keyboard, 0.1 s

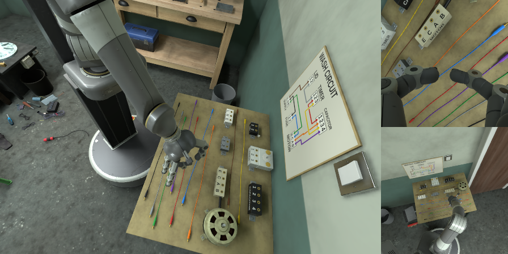R 82 637 252, 49 86 -13, -80 39 -45, 16, tips 0 -21 158, 30 124 158, 0 18 160, -30 124 158. Base. Camera 760, 9 84 54, 99 -11 0

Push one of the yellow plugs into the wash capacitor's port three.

> d12 r5 w11 k2 q3 j1
